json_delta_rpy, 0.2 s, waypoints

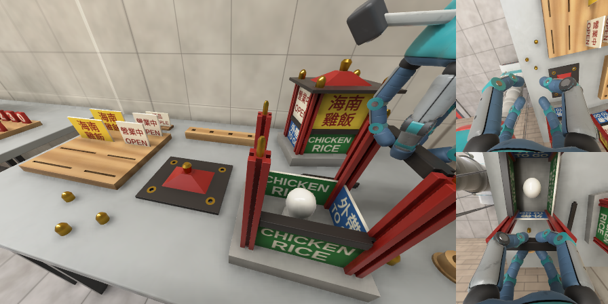R 349 -132 219, 1 -2 -100, 73 -69 2, 21, tips 0 -17 123, 17 0 122, 0 18 122, -18 0 123. L 263 400 318, -1 -1 -100, 83 56 -1, 36, tips 0 25 123, 25 0 123, 0 -25 123, -25 0 123. Base. Head 15 35. Camera 162 23 307, 79 21 -57, 26 -97 0

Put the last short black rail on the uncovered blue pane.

{"right": {"position": {"x": 0.6, "y": 0.0, "z": -22.2}, "grip": 0.05, "thumb": {"thumb_x": 0.0, "thumb_y": 8.8, "thumb_z": -4.3}, "index": {"index_x": -11.1, "index_y": -1.0, "index_z": -4.9}, "middle": {"middle_x": -2.0, "middle_y": -11.0, "middle_z": -5.9}, "ring": {"ring_x": 13.9, "ring_y": -1.0, "ring_z": -6.1}}, "left": {"position": {"x": 0.0, "y": -0.1, "z": 0.0}, "thumb": {"thumb_x": 0.0, "thumb_y": 0.2, "thumb_z": 0.1}, "index": {"index_x": 0.1, "index_y": 0.0, "index_z": 0.0}, "middle": {"middle_x": 0.0, "middle_y": -0.1, "middle_z": 0.0}, "ring": {"ring_x": 0.3, "ring_y": 0.0, "ring_z": -0.1}}, "head": {"pan": -0.1, "tilt": 0.0}}
